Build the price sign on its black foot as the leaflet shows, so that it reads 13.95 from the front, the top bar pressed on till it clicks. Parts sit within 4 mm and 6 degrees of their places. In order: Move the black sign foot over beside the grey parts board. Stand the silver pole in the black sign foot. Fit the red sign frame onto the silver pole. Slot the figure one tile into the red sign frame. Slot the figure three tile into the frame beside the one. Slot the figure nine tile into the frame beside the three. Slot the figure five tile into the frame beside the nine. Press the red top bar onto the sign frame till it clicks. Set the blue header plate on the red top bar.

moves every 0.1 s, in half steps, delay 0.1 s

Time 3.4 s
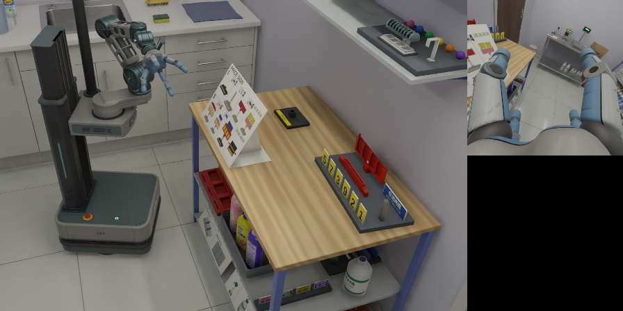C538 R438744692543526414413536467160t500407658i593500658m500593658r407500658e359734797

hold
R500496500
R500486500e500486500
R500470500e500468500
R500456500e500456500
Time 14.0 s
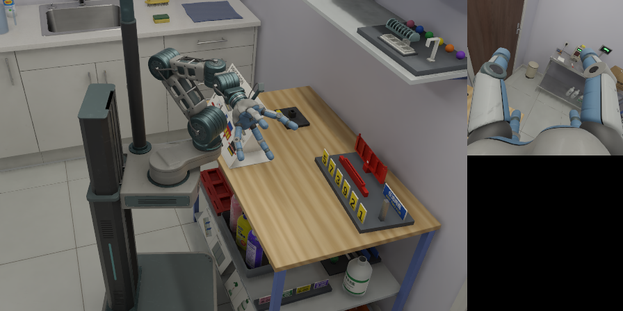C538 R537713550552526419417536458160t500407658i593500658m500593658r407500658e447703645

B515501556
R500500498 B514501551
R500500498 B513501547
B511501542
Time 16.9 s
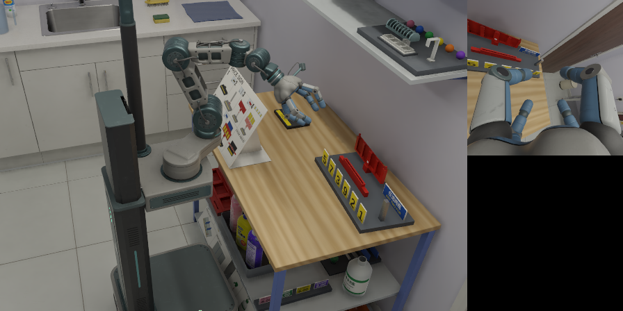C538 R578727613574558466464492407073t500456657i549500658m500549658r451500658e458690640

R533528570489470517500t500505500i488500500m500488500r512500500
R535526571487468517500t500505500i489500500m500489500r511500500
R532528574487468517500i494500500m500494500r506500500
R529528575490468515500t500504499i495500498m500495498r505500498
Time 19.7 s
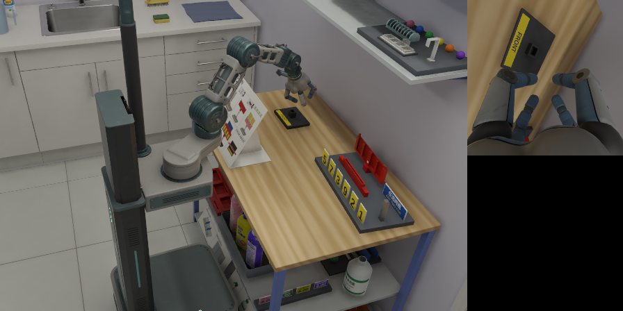C538 R588784735533588533593464504046t500467657i532500657m500532657r468500657e516698667

R474542552479474509500
R476534540479476509500
R484526526485482507500
R491516514490488505500
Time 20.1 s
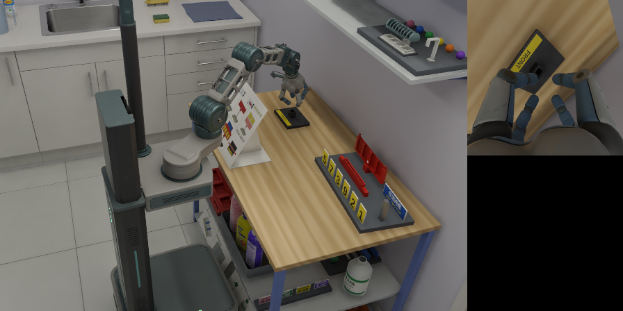C538 R582792745522594525592472527046t500467657i532500657m500532657r468500657e521708677

R496508505494494504500
hold
hold
hold
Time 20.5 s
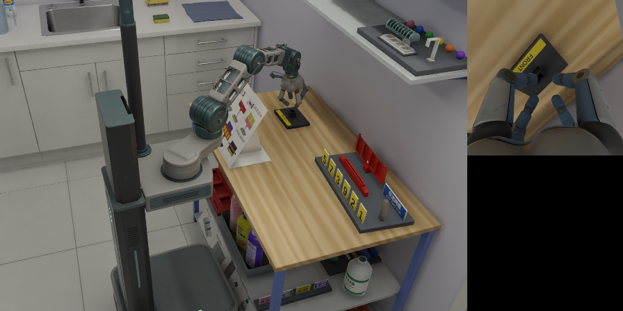C538 R582794746519596522592475531046t500467657i532500657m500532657r468500657e523712680

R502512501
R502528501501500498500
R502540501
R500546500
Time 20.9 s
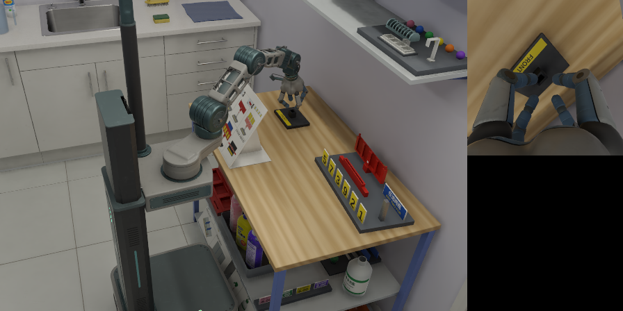C538 R582798746519596522591474531046t500467657i532500657m500532657r468500657e523713681

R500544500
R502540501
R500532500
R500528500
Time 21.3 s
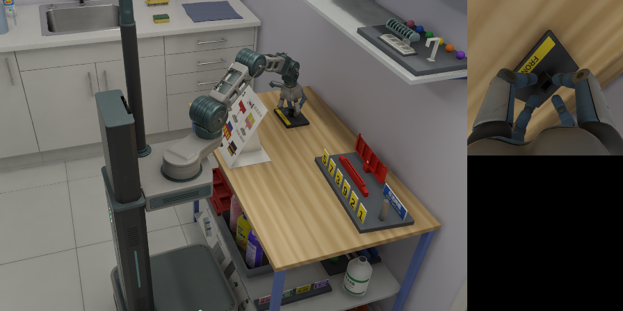C538 R582807746519596522591474531046t500467657i532500657m500532657r468500657e525716682

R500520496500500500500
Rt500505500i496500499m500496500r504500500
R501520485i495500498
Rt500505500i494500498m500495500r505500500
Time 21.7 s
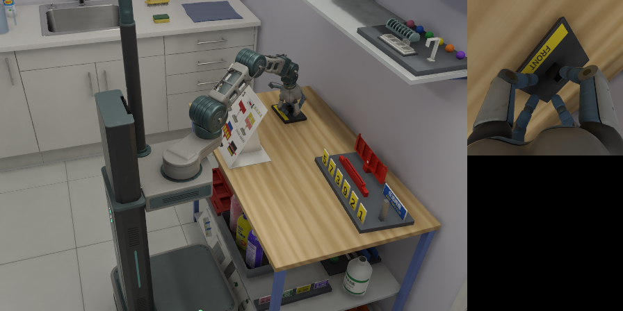C538 R582808749520595526591472531042t500470657i556500660m500530657r470500657e525717683

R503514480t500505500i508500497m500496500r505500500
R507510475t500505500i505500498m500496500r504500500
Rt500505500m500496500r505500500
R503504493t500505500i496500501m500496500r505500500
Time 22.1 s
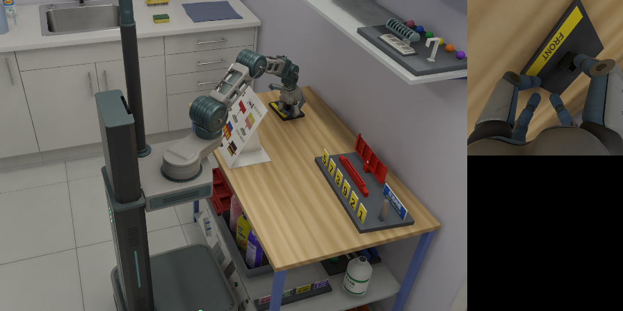C538 R582810747519595524591474531030t500476657i582500656m500525657r475500657e525717683

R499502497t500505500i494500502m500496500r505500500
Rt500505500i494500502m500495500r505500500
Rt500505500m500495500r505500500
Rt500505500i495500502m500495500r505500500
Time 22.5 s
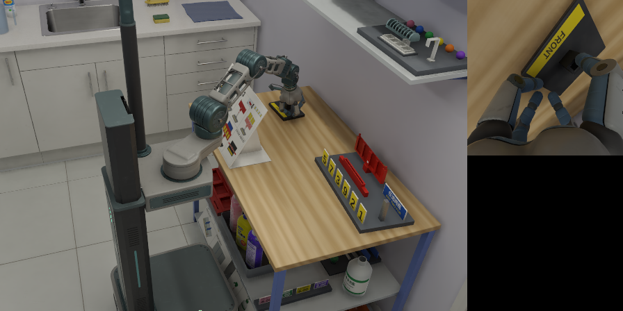C538 R582810747520595524591474531019t500482657i583500656m500520657r481500657e525717683

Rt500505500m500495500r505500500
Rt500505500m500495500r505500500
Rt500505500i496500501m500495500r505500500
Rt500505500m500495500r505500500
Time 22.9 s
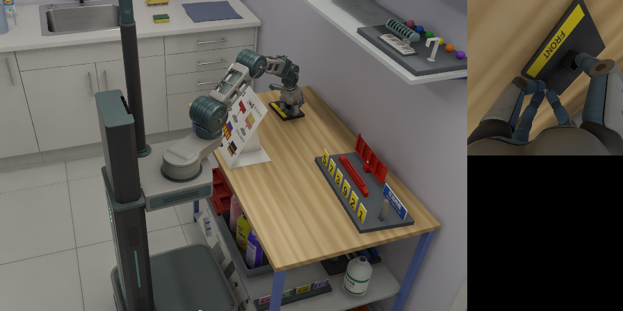C538 R582809747520595524591474531007t500488658i583500656m500514657r487500658e525717682

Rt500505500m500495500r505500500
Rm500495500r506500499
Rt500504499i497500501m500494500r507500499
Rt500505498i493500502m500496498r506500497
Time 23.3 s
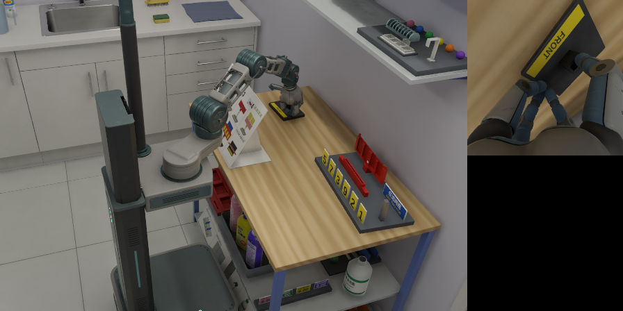C538 R582809747519595524591474531001t500491659i583500656m500511658r488500659e525717682

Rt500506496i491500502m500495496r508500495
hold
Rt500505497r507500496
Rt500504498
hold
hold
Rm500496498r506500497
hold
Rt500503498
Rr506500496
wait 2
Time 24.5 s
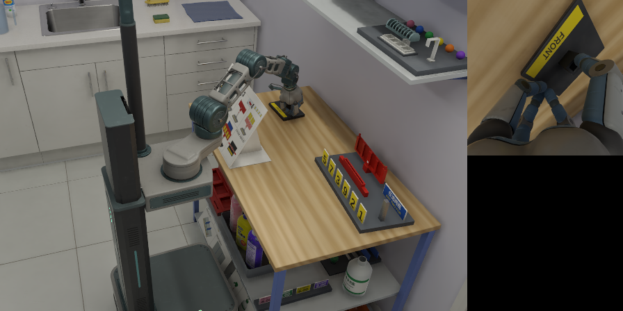C538 R582809747519595524591473531000t500491658i581500657m500510657r488500658e525717683

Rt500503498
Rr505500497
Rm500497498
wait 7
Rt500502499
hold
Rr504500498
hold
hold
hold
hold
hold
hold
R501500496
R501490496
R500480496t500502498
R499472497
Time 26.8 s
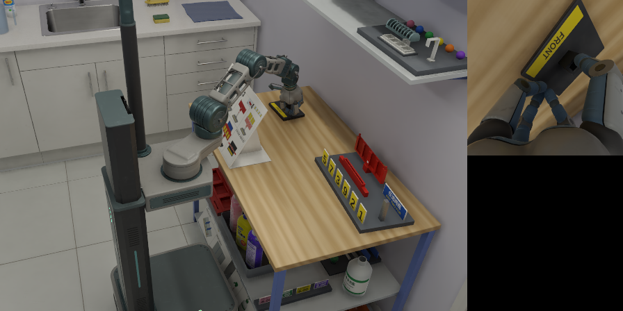C538 R582809747519595524591474531000t500491657i579500657m500509656r487500658e525717682

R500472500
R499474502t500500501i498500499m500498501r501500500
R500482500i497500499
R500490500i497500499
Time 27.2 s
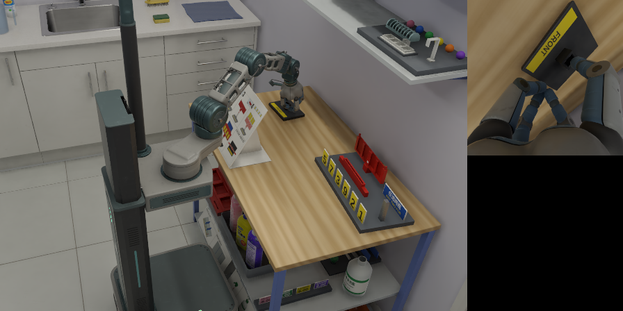C538 R582803746520595523591474531000t500490657i573500658m500510657r487500658e524715682

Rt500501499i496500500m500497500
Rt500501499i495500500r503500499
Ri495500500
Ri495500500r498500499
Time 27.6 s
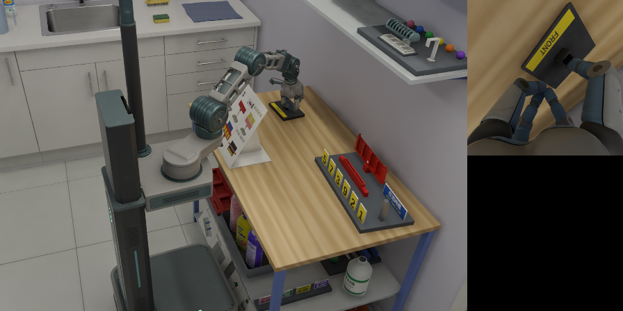C538 R582802746520595523591474531000t500490658i569500657m500509658r486500659e524714681

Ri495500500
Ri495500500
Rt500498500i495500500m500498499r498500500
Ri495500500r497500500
